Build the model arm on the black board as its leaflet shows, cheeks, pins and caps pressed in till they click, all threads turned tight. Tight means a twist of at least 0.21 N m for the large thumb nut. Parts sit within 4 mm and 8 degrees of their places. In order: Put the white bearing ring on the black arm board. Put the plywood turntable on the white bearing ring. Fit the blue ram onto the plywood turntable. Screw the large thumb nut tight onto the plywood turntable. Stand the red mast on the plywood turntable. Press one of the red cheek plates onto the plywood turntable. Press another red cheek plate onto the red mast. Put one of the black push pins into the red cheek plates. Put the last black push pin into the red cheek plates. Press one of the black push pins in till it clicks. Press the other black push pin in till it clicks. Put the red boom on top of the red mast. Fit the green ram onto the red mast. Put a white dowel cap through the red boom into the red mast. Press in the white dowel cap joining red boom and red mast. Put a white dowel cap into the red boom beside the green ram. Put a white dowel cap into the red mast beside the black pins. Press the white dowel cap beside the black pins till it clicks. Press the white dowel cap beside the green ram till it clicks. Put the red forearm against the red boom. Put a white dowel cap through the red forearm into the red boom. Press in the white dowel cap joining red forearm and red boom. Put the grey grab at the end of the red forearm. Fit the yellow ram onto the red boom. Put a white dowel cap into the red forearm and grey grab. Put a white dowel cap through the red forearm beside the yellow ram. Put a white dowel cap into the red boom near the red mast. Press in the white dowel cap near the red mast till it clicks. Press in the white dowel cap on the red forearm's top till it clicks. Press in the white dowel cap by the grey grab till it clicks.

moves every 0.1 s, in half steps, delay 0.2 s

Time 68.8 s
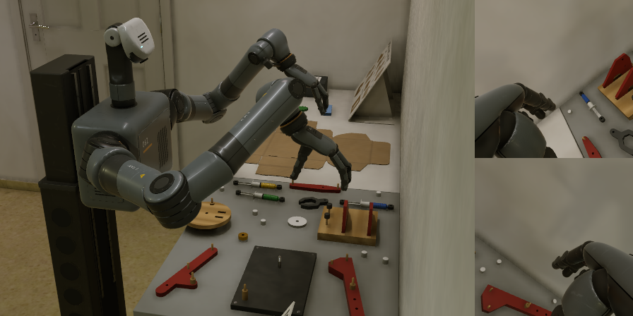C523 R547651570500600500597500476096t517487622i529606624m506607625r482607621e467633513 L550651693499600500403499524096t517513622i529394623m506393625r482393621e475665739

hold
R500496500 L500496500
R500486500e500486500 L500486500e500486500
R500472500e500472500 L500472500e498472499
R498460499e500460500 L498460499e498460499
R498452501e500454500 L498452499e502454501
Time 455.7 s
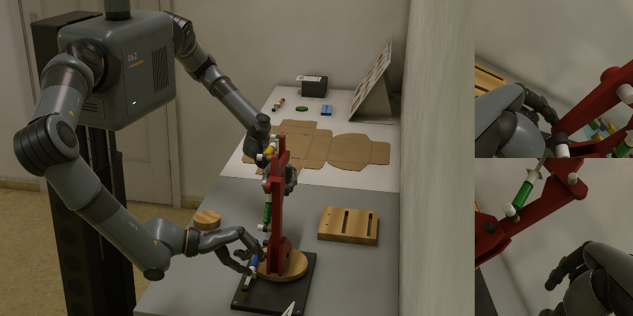C523 R506687537568571483572439533012t516527623i525567625m506544575r487540567e414599501 L525683621475523406404484521024t517482623i526428625m506456575r487460566e468626734

Lt501488498i499511497m500500498r500500498
Lt502478495i498521493m500500497r500500497
Lt503471492i498526491m500500497r500500497
Lm500500497r500500497
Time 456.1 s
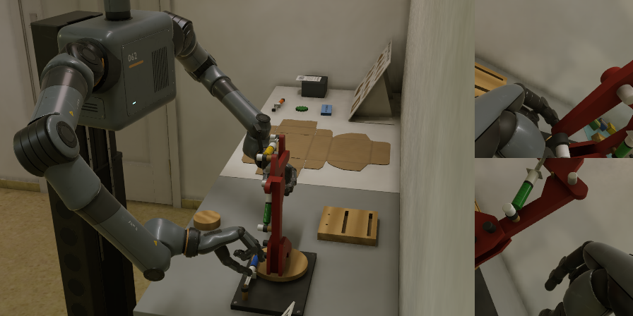C523 R506687537568571483572439533012t516527623i525567625m506544575r487540567e414599501 L525683621475523406404484521021t516481624i526430625m506456574r487460565e469626734

Lt504471492i498527490m500500497r500500497
Lt504472492i498528490m500500497r500500497
Lm500500497r500500497
Lm500500497r500499497
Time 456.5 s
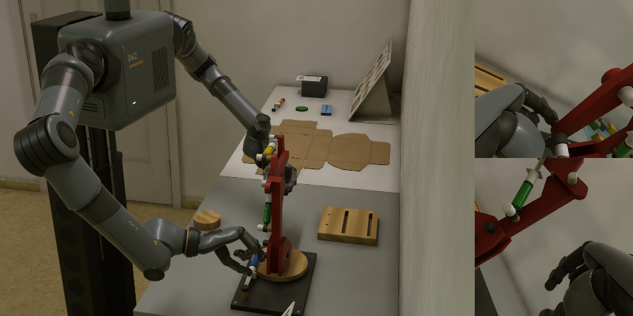C523 R506687537568571483572439533012t516527623i525567625m506544575r487540567e414599501 L525683621475523406404483521019t516479623i526431625m506456570r487460561e469626734

Lt503478495i498521493r500500498
Lt501493499i499507498m500500501r500500501
Lt500501500i500499500m500500502
Lt500501500i500499500
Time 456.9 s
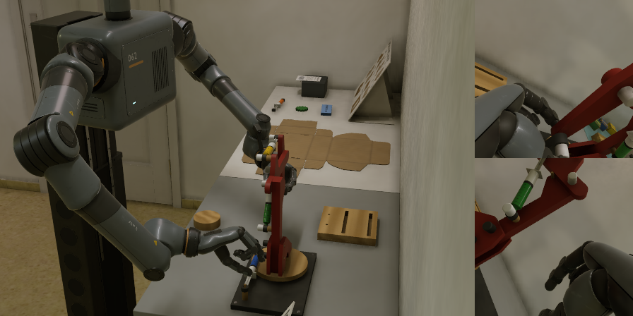C523 R506687537568571483572439533012t516527623i525567625m506544575r487540567e414599501 L525683621475523406404483521019t516479623i526431625m506456567r487459558e469626734

Lt500502500i500499500r500500501
Lt500502500i500498500
Lt500505500i500495500m500500501r500500501
Lt501508500i501490500m500500504r500500504
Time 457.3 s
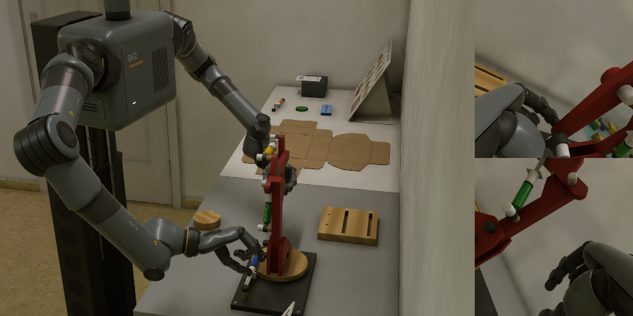C523 R506687537568571483572439533012t516527623i525567625m506544575r487540567e414599501 L525683621475523406404483521023t516482624i526428625m506456569r487459560e469626734

Lt501506500i501492500m500500505r500500505
hold
Li500499500m500500503r500500503
hold
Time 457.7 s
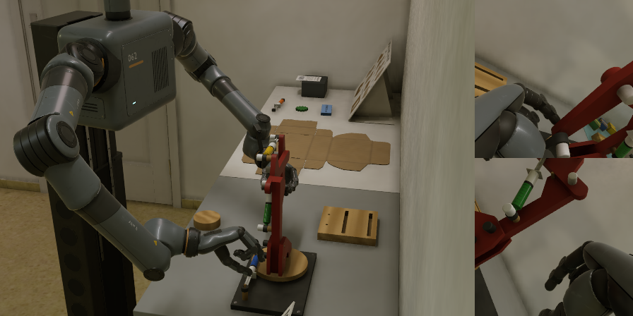C523 R506687537568571483572439533012t516527623i525567625m506544575r487540567e414599501 L525683621475523406404484521034t517489624i527419625m506456573r487459565e469626734

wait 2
R493480481493496488500 L506494521
R486458458485492474500 L511490545501502498500
R481442440478490464500 L512494564509510490500e487468523
R479434431475488459500 L512504575520518481500
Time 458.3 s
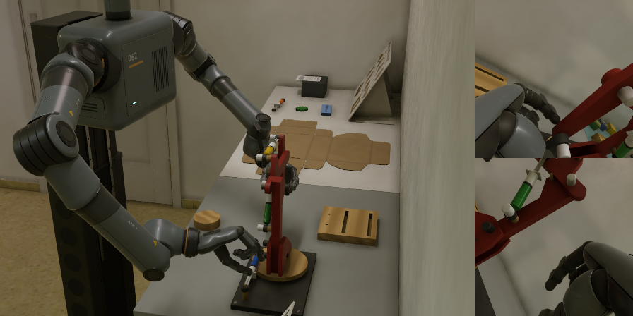C523 R505684534573566482567436537012t516527623i525567625m506544575r487540567e412597501 L526682624475523406404484521035t517489623i527419625m506456575r487459566e466625736

R481442438478490464500 L519524573528530477500
R488456452481494473500 L524544564535540475500
R496476472488498484500 L539550550539542474500
R500490487 L556544536542536473500
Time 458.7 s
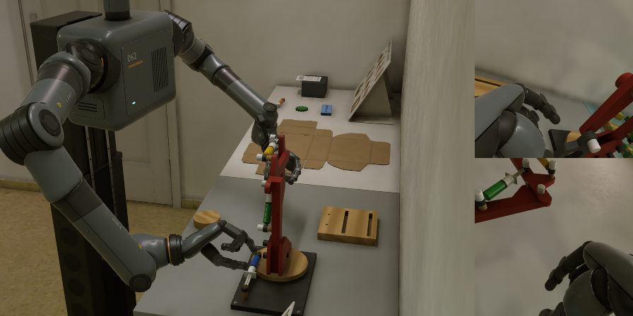C523 R501670521589540479545428553012t516527623i525567625m506544575r487540567e407592500 L529686640464543417407493536035t517489624i527419625m506456575r487459566e470617739

R501496496499500498500 L568526517547526469500
L568508502549516463500
L551492497538506466500
R498502499 L531484495525502474500
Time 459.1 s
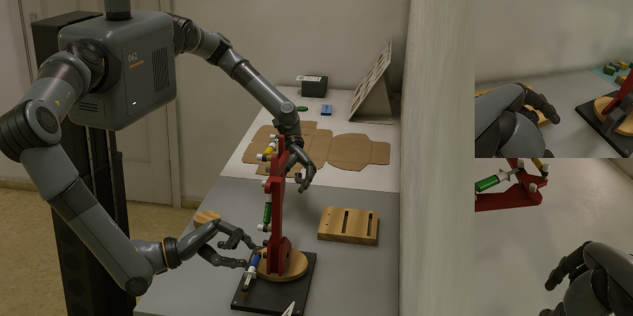C523 R501668518591535478541428556012t516527623i525567625m506544575r487540567e407592500 L539695647458570443417495555035t517489624i527419625m506456575r487459566e484611736

L517484493517502480500
L515484492517502480500
L518484495522504477500e469544505
L523478499532510470500e470548501
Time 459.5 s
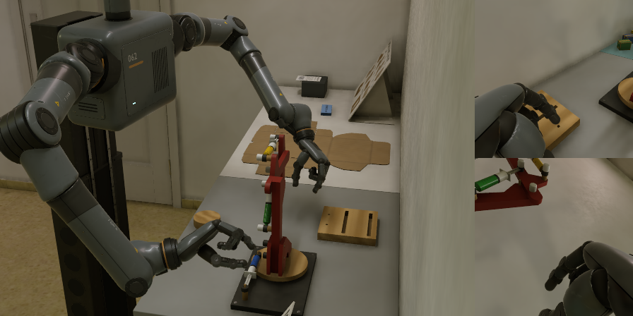C523 R501668518591535478541428556012t516527623i525567625m506544575r487540567e407592500 L549693646474590464419500559035t517489624i527419625m506456575r487459566e492602735

L523474501540514466500
L518476503536514471500
L513486504527512481500
L507494504516508490500
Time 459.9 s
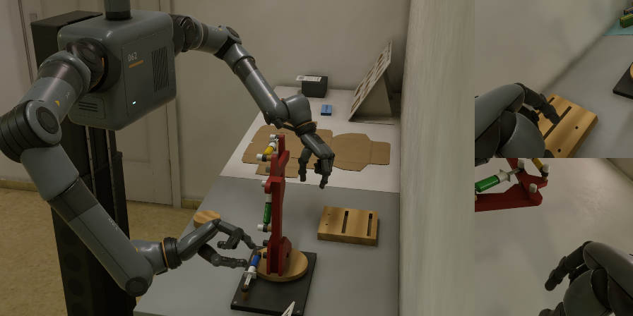C523 R501668518591535478541428556012t516527623i525567625m506544575r487540567e407592500 L554689647492599489425502566035t517489624i527419625m506456575r487459566e489609735

L501498502507504496500
hold
hold
hold
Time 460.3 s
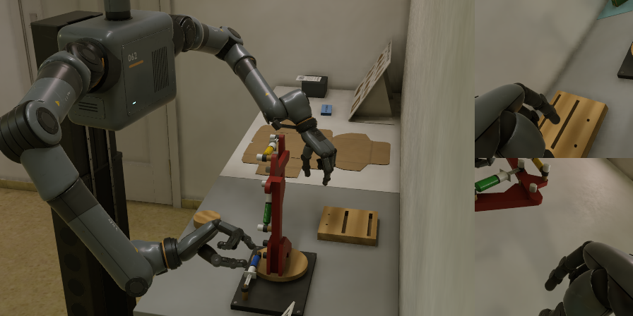C523 R501668518591535478541428556012t516527623i525567625m506544575r487540567e407592500 L556687648499600500428499570035t517489624i527419625m506456575r487459566e490609734

hold
hold
hold
hold
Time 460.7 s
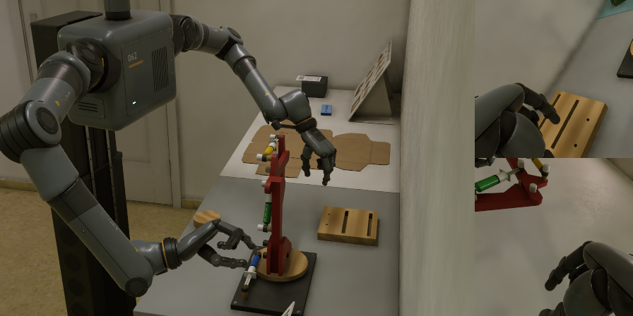C523 R501668518591535478541428556012t516527623i525567625m506544575r487540567e407592500 L555687648499600500428499570035t517489624i527419625m506456575r487459566e490609734

hold
hold
hold
hold
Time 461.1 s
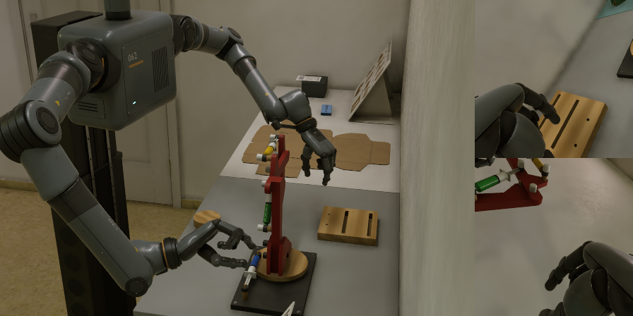C523 R501668518591535478541428556012t516527623i525567625m506544575r487540567e407592500 L555687648499600500428499570035t517489624i527419625m506456575r487459566e490609734

done
